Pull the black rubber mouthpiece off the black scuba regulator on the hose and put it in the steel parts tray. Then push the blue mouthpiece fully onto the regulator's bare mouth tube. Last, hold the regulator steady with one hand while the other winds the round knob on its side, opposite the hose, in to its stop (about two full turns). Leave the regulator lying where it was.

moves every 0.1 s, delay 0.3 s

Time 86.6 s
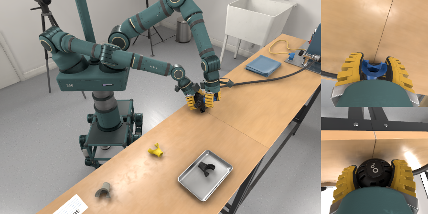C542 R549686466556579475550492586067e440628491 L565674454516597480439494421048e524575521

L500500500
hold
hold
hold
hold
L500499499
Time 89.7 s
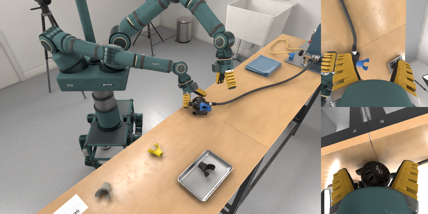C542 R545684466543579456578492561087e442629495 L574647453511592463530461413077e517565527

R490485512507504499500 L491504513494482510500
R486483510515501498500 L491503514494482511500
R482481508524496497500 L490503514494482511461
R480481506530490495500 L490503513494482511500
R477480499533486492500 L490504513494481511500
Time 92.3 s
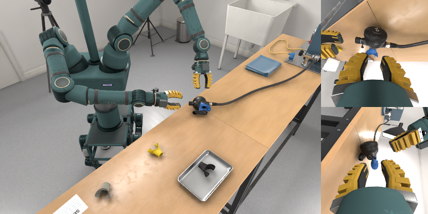C542 R523672454597521511517406530032e395640448 L552662466500578438599508511031e515565542

R510507501 L500512497
R507503500 L500509499
R504503501 L500507500
R501501500 L500505500
L500504500
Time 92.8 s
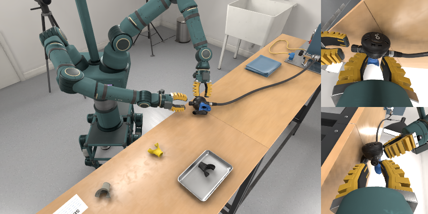C542 R529677455598521507518406529030e402638451 L552671463495577437599512507031e521572542

hold
hold
hold
hold
R504501499
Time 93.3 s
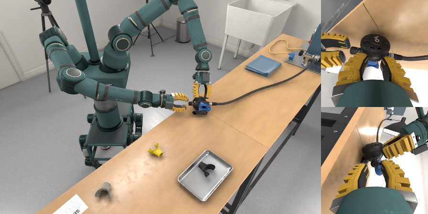C542 R530677455598521507518406529030e402638452 L551672463495577437599512507031e522573542

R507502500e507501504
R511503500e511501507
R513503501e511506508
R511503500e509507507
R508503499e508502505
Re505499503
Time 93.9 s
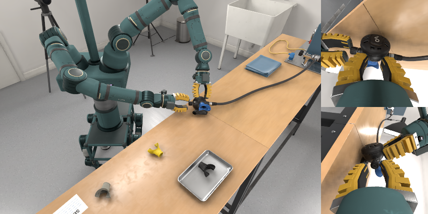C542 R533677455598521507518406529030e406640454 L551672463495577437599512507031e522573542

R502501500
hold
R501501500500501500479
hold
R501500500500500500500
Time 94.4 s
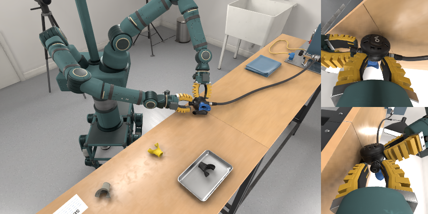C542 R535678456598521507518406529030e408640456 L551672463495577437599512507031e522573542

hold
R500501499
hold
L501502500499500499496
hold
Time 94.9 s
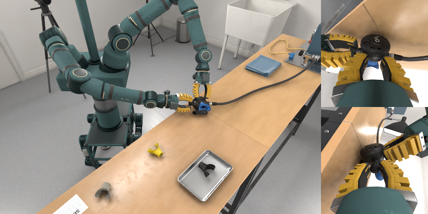C542 R535678456598521506518406529017e408641456 L552672463495577437599512507030e522573542

R501501500500500500495 L501503500500500500500
R501500500500500500504
hold
hold
hold
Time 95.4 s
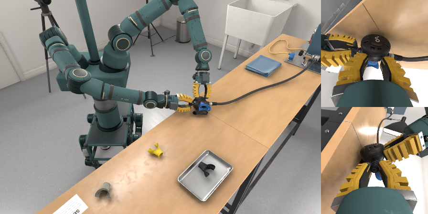C542 R535678456598520506518406529016e408641456 L551672463495577436599512507030e522573542

R500501499 L501503499500500499496
L501503499500500499508
L501503499500500500490
L501503500
hold
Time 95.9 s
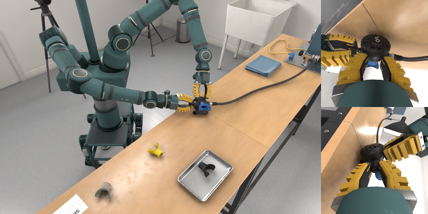C542 R535678456598520506518406529016e408641456 L552672463495577436599512506029e522573542

L500503500500499499509
hold
L501504500
hold
R501500499512502501500
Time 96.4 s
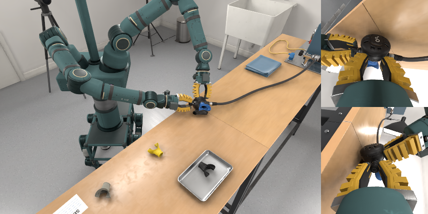C542 R535678456598520506518406529016e408641456 L551672463496577436599512507024e522573542

R501500500532507502500e496516501
R501500500545510503500
R500501499533507502500e496515501
R501500499514503501500
hold
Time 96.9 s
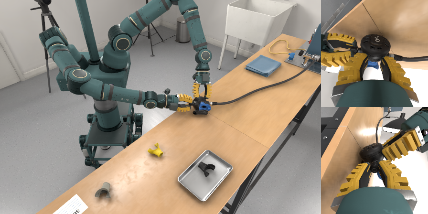C542 R535678456598521506521402500016e406646456 L552672463495577436599512507030e522573542

hold
R500501500500500500500 L500500500500500500500
hold
hold
R501500500 L500501500
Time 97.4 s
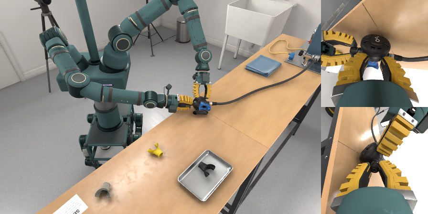C542 R535678456598521507522405479016e406647456 L552672463495577436599512507030e522573542

hold
R501500500505501501500
R500500500521504501500 L500503500
R500501500536508502500 L500505500
R500501499546510503500 L500506500
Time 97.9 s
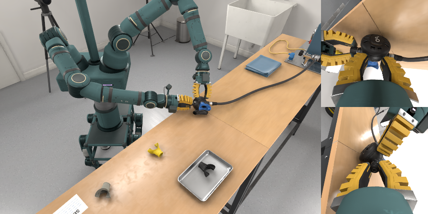C542 R535678456598521507522405478016e406647456 L552672463495577436599512507030e522573542

R501500499550511504500 L501505499500500500497
R501500498553512504500
R501500498553512503500
R500501499555512503500
R500501499555512503500
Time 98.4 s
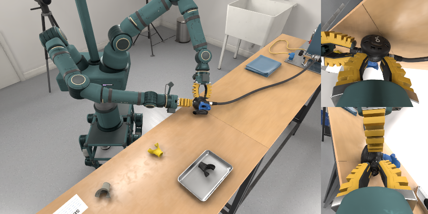C542 R535678456598521507518444419016e406648456 L552672463495577436599512507030e522574542

R501501499555512504500
R501501499554512504500
R500501499554512504500
R500501499554512504500
R500501499555512504500
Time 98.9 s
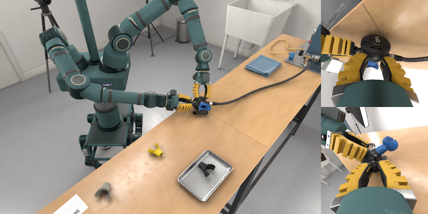C542 R535678456598521507496546411016e406649456 L552672463495577436599512507030e522574542

R501501499554512504500
R500501499554512504500
R500501499554511504515
R500501499538508503500
R500501499518504502500
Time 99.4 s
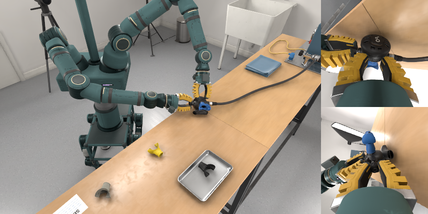C542 R535678456598520507480598491016e405649456 L552672463495577436599512507030e522574542

hold
hold
hold
hold
R501500500484497499500
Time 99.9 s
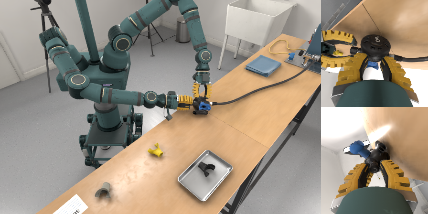C542 R535678456598521507478594526030e405649456 L552672463495577436599512507030e522574542

R501500500462492498500
R501501500447489497500
R501501500445488496500
R501501500444487496500
R501501499444488497500
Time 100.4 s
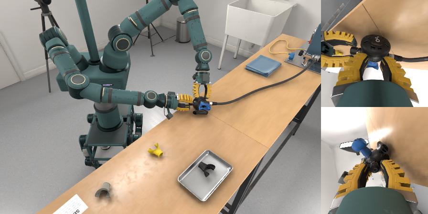C542 R535678456598521506480596482030e405648456 L552672463495577436599512507030e522574542

R501501499443488497500
R501501500443488496500
R501500499443488496500
R500501499445488497500
R500500499445488497500
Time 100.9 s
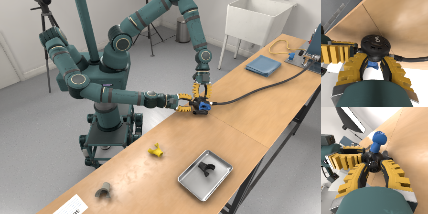C542 R535678456598521507499535406030e406649456 L552672463495577436599512507030e522574542

R501501500443488496500
R501501500445488496500
R501501500444488497500
R501500499445488497500
R501500500444488496500
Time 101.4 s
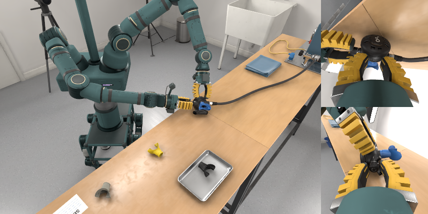C542 R535678456598520507516448416030e405649456 L552672463495577436599512507030e522574542

R500501499444488496500
R500501499445488497500
R501501499460492498500
R501501500482496499500
hold
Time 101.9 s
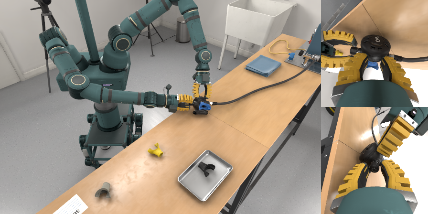C542 R535678456598521507520402503030e405650456 L552672463495577436599512507030e522574542

R501501499501500500479
R501500499
hold
hold
R501500499500500500500
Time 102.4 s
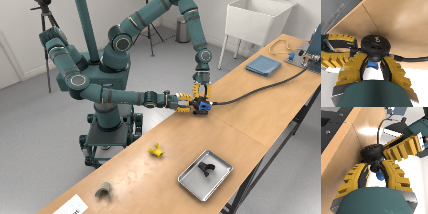C542 R535678456598521507518406529030e405651456 L552672463495577436599512507030e522574542

R501501499
hold
L500505499
R501501499500500500495
hold
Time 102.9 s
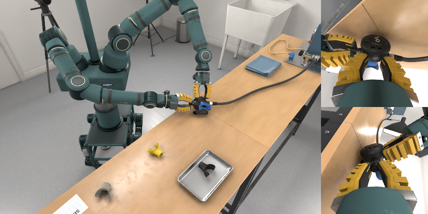C542 R535678456598520507518406529016e405651456 L552672463495577436599512507030e522574542

hold
hold
hold
hold
R502501500522505502500 L501504499
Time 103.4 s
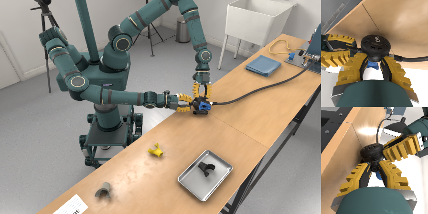C542 R535678456598520507517406529016e405652457 L552672463495577436599512507030e522574542

R502501500545510504500 L501503499
R502501499557512504500
R501501500557512504500
R501501500557512504500
R501501500556512504500
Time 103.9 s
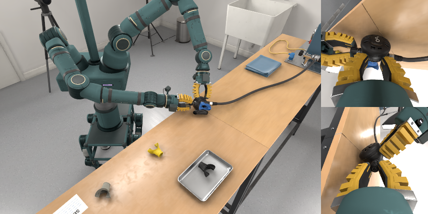C542 R535678456598521507522405479016e405649456 L552672463495577436599512507030e522574542

R501501499557513504500
R501501499557513504500
R501501499556512504500
R501501500556512504500
R501501499556512504500
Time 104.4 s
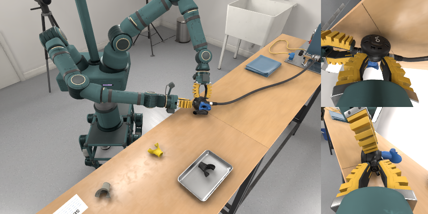C542 R535678456598521507513470405016e405649456 L552672463495577436599512507030e522574542

R501501499556512504500
R501501499556513504500
R501501499556513504500
R501501499556513504500
R501501499556512504500
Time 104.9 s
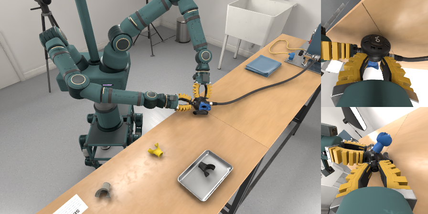C542 R535678456598521507492564424016e405649456 L552672463495577436599512507030e522574542

R501501500554512504500
R501501500552511504515
R501501500535507503500
R501501500514503502500
hold
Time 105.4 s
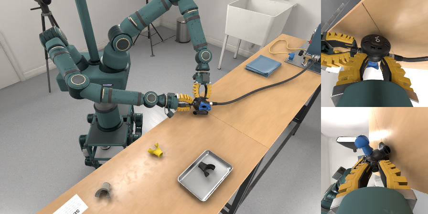C542 R535678456598520507479597514016e405649456 L552672463495577436599512507030e522574542

hold
hold
R501501500497499499500
R501501500480496498500
R500501499459491497500
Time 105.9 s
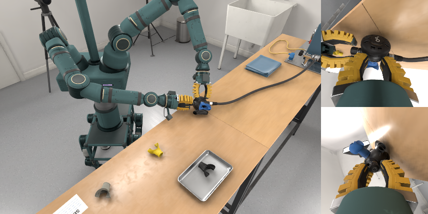C542 R535678456597521507478594526030e406648456 L552672463495577436599512507030e522574542

R500500499447489497500
R500500499443488497500
R501500500444488497500
R501500500444488496500
R501501500445488496500
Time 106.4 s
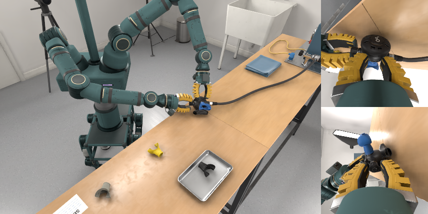C542 R535678456598521507485584448030e405649456 L552672463495577436599512507030e522574542

R500501500444488496500
R500500499445488497500
R500501499444488497500
R501501500444488496500
R501501500445488496500
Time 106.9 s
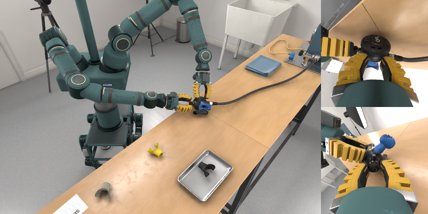C542 R535678456598521507507502400030e405649456 L552672463495577436599512507030e522574542

R501500500445488496500
R500500499444488497500
R500501500445489497500
R501500499444488496500
R501501500445488496500
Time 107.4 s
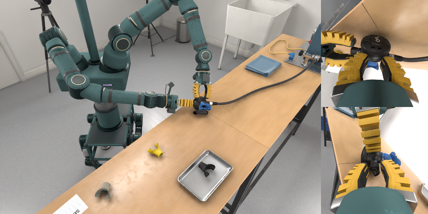C542 R535678456598521507521417448030e405649456 L552672463495577436599512507030e522574542

R500501499446489497500
R500500500463492498500
R501500500
hold
R501500499500500500480
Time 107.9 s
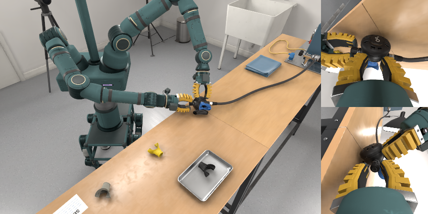C542 R535678456598521507518406527030e405649456 L552672463495577436599512507030e522574542

hold
hold
R500501500
hold
R501501500501500500494
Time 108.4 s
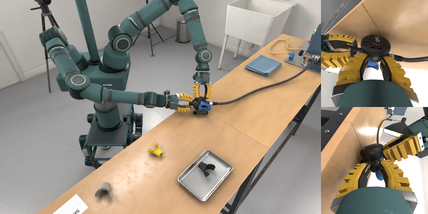C542 R535678456598521507518406530017e405649456 L552672463495577436599512507030e522574542

hold
hold
R501501500522505502500
R501501500544510503500
R501501500556512504500
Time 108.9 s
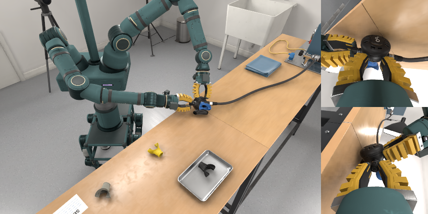C542 R535678456598520507518406529016e405650456 L552672463495577436599512507030e522574542

R501501500556512504500
R501501499556512504500
R501501499557513504500
R501501499556513504500
R501501500557512504500
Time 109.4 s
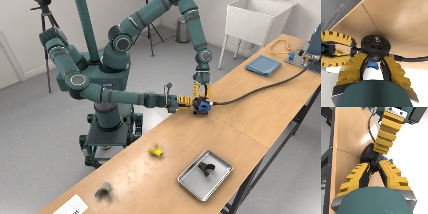C542 R535678456598520507521422441016e405649456 L552672463495577436599512506030e522574542

R501501500555512504500
R501501500557512504500 L500503500
R501501499556512504500
R501501499556512504500
R501501499555512504500
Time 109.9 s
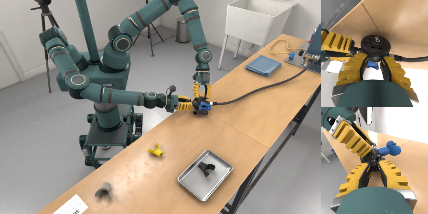C542 R535678456598521507505510401016e405649456 L552672463495577436599512507029e522574542

R501501499556513504500
R501501499557513504500
R501501499553512504500
R501501499541509503500
R501501500528506503500
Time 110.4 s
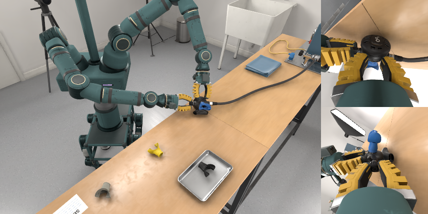C542 R535678456598520507485589457016e405649456 L552672463495577436599512507029e522574542

R501501500520504502500
R501501500518504502500
R501501500518504502500
R501501500517504502515
R501501500511502501500
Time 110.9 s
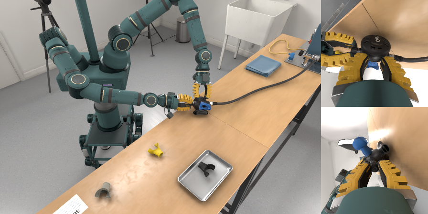C542 R535678456598520507479597510016e405649456 L552672463495577436599512507029e522574542

hold
hold
hold
hold
R500500499497500500500
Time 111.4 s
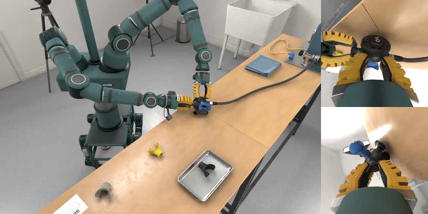C542 R535678456598521507478594526030e406648456 L552672463495577436599512507029e522574542

R500500499480496499500
R500501500463492498500
R501500500453490497500
R501501500450490497500
R501500499451490497500
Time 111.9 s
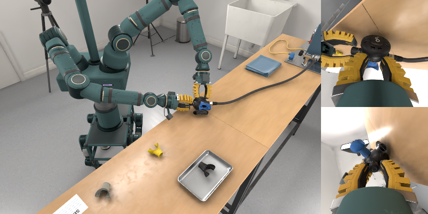C542 R535678456598521507479598500029e406648456 L552672463495577436599512507029e522574542

R500500500452489497500
R500500500451489497500
R500501500452490497500
R501501500451490497500
R501500500451489497500
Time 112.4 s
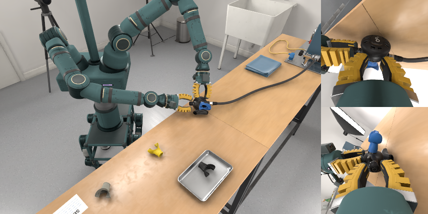C542 R535678456598521507492562422029e406648456 L552672463495577436599512507029e522574542

R501500500452489497500
R500500499451489497500
R500501499452490497500
R500501499455491497500
R501501500470494498500
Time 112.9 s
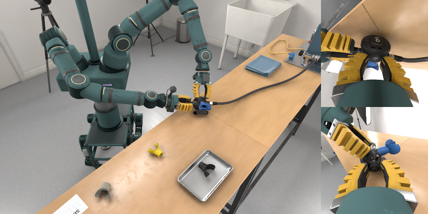C542 R535678456598521507511478403029e406649456 L552672463495577436599512507029e522574542

hold
R500500500499499500500
R500500500500500500480
R500500500500500500500
hold
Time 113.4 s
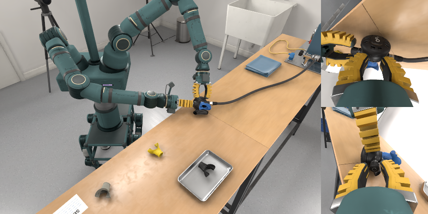C542 R535678456598521507518439422029e406649456 L552672463495577436599512507029e522574542

hold
hold
hold
hold
hold
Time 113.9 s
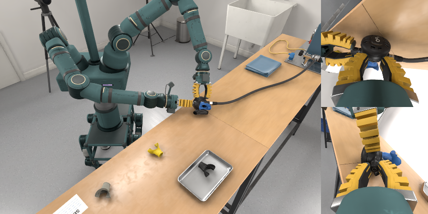C542 R535678456598521506518439423016e405649456 L552672463495577436599512507029e522574542

R501501499519504501494
R501501499537508502500
R501501500547510503500
R501501500544509503500
R501501500536508503500
R501501500525506502500
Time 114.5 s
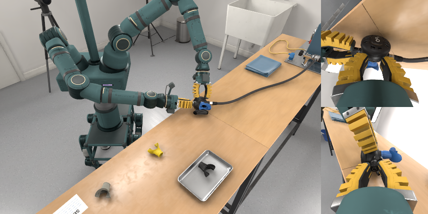C542 R535678456598520507513468406016e405649456 L552672463495577436599512507029e522574542

R501501500519504501500
R501501499517504501505
R501501499517504501500
R501500499518504502500
R501500499518504502500
